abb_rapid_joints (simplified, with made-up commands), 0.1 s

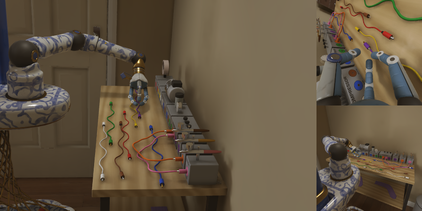R joints -66 87 -70 67 28 81 -75, 534 144 52, -2 -77 -64, 2 64 -77, 23, tips 0 -32 147, 12 7 147, -12 6 146. Torso joints 531. Base. Camera 405 -1501 660, 12 93 -35, 99 -11 6
MoveAbsJ [-66.0,87.2,-70.1,66.8,28.2,81.2,-74.8], v10, fine, tool0;
g_MoveTo 23.2;
Set_thumb [0.0,-32.2,147.2];
Set_index [11.6,6.7,146.6];
Set_middle [-11.5,6.4,146.2];
Set_torso [531.4];
Set_base [0.0,0.0,0.0];

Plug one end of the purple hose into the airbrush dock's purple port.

MoveAbsJ [-65.9,88.4,-71.1,71.5,30.4,77.6,-77.4], v200, fine, tool0;
g_MoveTo 23.1;
Set_thumb [0.0,-32.1,147.1];
Set_index [11.4,6.6,146.5];
Set_middle [-11.6,6.0,147.1];
Set_torso [534.2];
